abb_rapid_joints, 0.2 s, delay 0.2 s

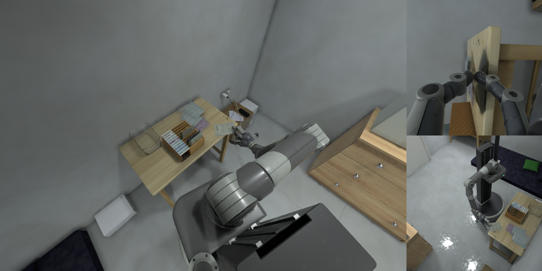R joints 86 86 18 93 70 74 -20, 499 -404 33, 98 7 -16, -16 -2 -99, 0, tips 0 -13 177, 30 119 162, 0 10 180, -30 117 163. Torso joints 773. Base. Head -28 55. Camera 4 122 932, 51 -27 -82, -47 -88 0
MoveAbsJ [86.0,85.8,18.3,93.1,70.1,73.6,-20.1], vmax, fine, tool0;
g_MoveTo 0.0;
Set_thumb [0.0,-13.1,176.6];
Set_index [30.3,119.5,161.7];
Set_middle [0.0,10.0,180.1];
Set_ring [-30.3,117.0,163.0];
Set_torso [773.1];
Set_base [0.0,0.0,0.0];
Set_head [-27.9,54.9];

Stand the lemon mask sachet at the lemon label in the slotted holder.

MoveAbsJ [80.2,66.3,17.0,106.9,81.3,56.7,-9.6], vmax, fine, tool0;
g_MoveTo 0.2;
Set_thumb [0.0,-8.7,174.9];
Set_index [30.3,119.9,161.6];
Set_middle [0.0,2.1,177.1];
Set_ring [-30.3,117.2,163.2];
Set_base [0.1,0.0,0.0];
Set_head [-27.9,55.0];
